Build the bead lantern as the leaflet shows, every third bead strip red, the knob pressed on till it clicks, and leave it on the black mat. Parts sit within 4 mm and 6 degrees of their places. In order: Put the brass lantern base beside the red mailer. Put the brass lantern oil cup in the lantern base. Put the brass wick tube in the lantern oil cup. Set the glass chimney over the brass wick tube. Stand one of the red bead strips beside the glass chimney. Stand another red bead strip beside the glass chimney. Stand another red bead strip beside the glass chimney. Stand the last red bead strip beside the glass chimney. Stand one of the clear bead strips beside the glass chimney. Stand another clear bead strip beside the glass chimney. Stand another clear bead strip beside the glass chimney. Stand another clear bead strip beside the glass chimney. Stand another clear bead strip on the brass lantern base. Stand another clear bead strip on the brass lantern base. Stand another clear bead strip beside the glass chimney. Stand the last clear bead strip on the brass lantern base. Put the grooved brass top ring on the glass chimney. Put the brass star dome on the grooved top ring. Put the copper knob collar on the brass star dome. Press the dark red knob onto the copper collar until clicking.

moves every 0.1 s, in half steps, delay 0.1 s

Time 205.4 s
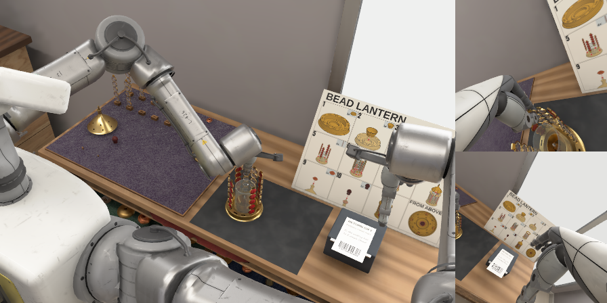C541 R580653395500600500549500587104t509490633i525612635m506613635r489613631e545601289 L516706467501600510497510401000t517461634i518442636m507451567r488454560e441614466

Lt500501500i500500499
Li500499500
Lt499505500i499494500m500500501r500501501
L497498499t498509500i498488500m500501505r500502505
Lt499507500i499491499m500501504r500501507
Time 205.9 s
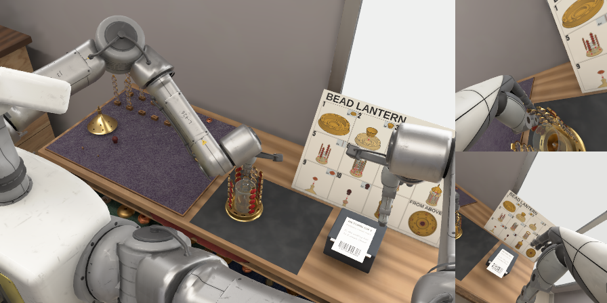C541 R580653395500600500549500587104t509490633i525612635m506613635r489613631e545601289 L516706467501600510497510401003t516464634i517439636m507451568r488454560e441614466

Lt499503500i499495500m500501507r501500507
Lt500499500i500499500m499499505r501501506
Lt500498500
L497484499m500500502r500501503
L497464499m500500502e496474495
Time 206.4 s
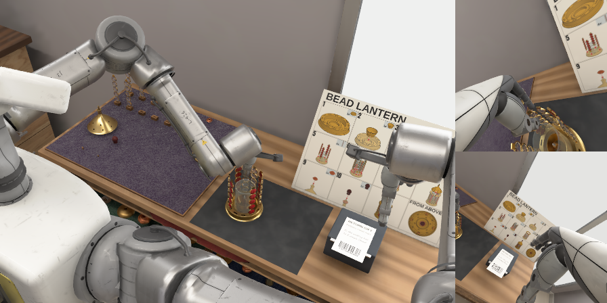C541 R580653395500600500549500587104t509490633i525612635m506613635r489613631e544601289 L516706467501600510497510401011t515468634i517431635m507451576r489456570e441614466

L490440508m500500502e484458501
L477422518499502498500m500500502e466446513
L453436543498506501500e442452534
L428466570498510501500m500501501e419468554
L409492589498512501500m500501501e402484566
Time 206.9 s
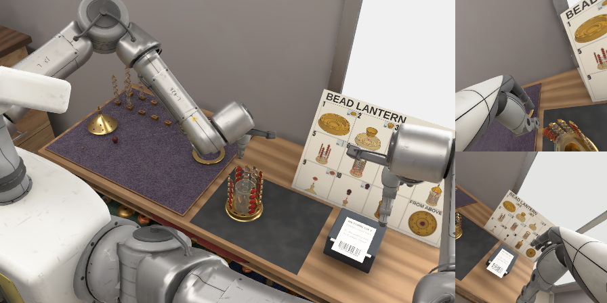C541 R580653394500600500549500587104t509490633i525612635m506613635r489613631e544600289 L510692473502600509494509401010t516468634i517431635m507452579r489456571e434603469

L403498595496512501500m500501501e393490565
L404498593496512501500m500500501e390492557
L407496589498514501500e388498550
L405496590498514501500e385498542
L404498591496512501500e385500534
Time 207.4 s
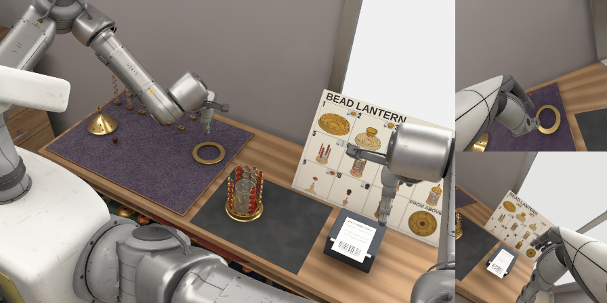C541 R580653395500600500549500587104t509490633i525612635m506613635r489613631e544600289 L486691497502600507482507402010t516468634i517431635m507453580r489456571e406600484

L404498593498512501500e386500525
L406498592498512501500e391506519
L405498590498512501500e392508512
L405496590498512501500e397510507
L405498590498512501500e405510500
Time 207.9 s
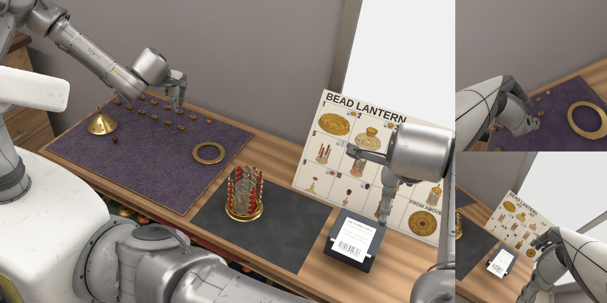C541 R580653395500600500549500587104t509490633i525612635m506613635r489613631e544600289 L463691520502600504471505404010t516468634i517431635m507453580r489456571e376600490

L406496592498512501500e412508495
L404498593498514501500e422508492
L406496592498514501500e432506491
L405498590498512501500e444506491
L407496589498512501500e451514493
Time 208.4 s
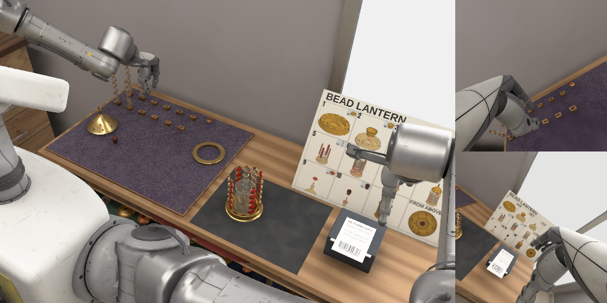C541 R580653395500600500549500587104t509490633i525612635m506613635r489613631e544600289 L439691544501600502460502408010t516468634i517431635m507453580r489456571e354602489

L405498590498512501500e458520495
L406498592498512501500
L420514577500510500500
L447538551
L471554526501504502500
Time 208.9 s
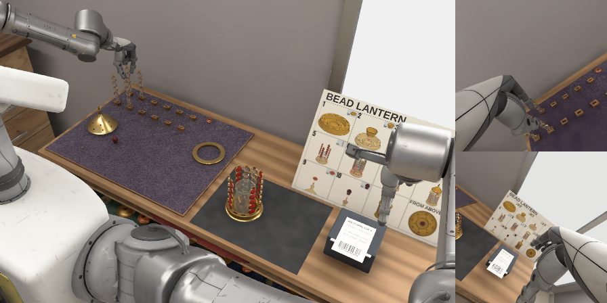C541 R580653395500600500549500587104t509490633i525612635m506613635r489613631e544600289 L417693566501600500451500413010t516468634i517431635m507453580r489456571e345605488

L489554510
L498542501502500499500
L499530496
L497516497
hold
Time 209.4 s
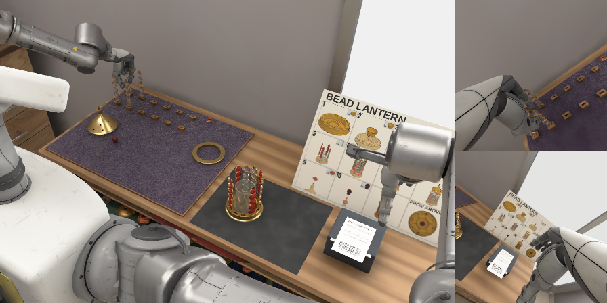C541 R580653395500600500549500587104t509490633i525612635m506613635r489613631e544600289 L415704568500600500450500413010t516468634i517431635m507453580r489456571e345613490

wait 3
Lt500499500i500501500
Lt500496500i500504500
hold
Lt500497500i500505500
Lt501497500i501505500
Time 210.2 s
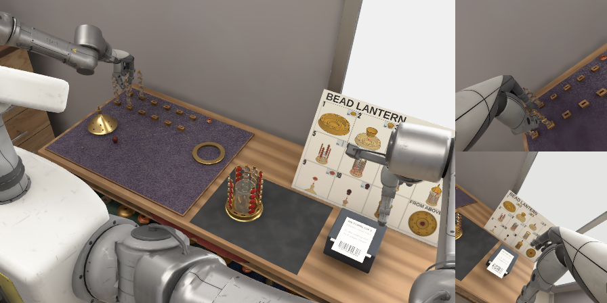C541 R580653395500600500549500587104t509490633i525612635m506613635r489613631e544600289 L415704568500600500450500413005t516465634i517434635m507453580r489456571e345613490

Lt501497500i501505500
Lt501497500i501505500
Lt500497500i500505500
Lt500497500i500505500
Lt499500500i500502499
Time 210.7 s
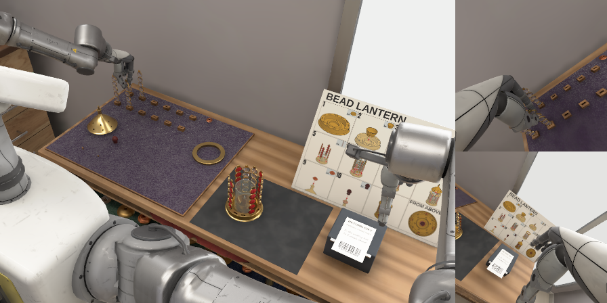C541 R580653395500600500549500587104t509490633i525612635m506613635r489613631e544600289 L415704568500600500450500413000t517461634i518441636m507453580r489456571e345613490

Lt501490497i502510496m500500498r500500498
Lt502481492i504519491m500500496r500500497
L499496498t503475490i505523489r500500497
L499484498t502476490m500500497r500500497e510484499
L499472498t502476490i504523489m500500497r500500497e509478497
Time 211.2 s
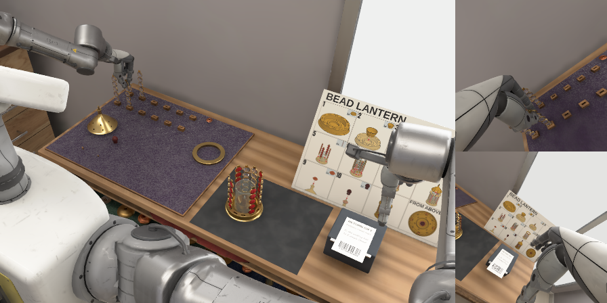C541 R580653395500600500549500587104t509490633i525612635m506613635r489613631e544600289 L415704568500600500450500413000t517459634i518443635m507453577r489456569e345613490

L499464496t502477490m500500497r500500497e505480496
L497466497t502477490m500500497r500500497e497490497
L497478499t502477491m500500497r500499497e499494498
Lt502477491m500500497r500499497e503502501
Lt502477491m500500497r500499497
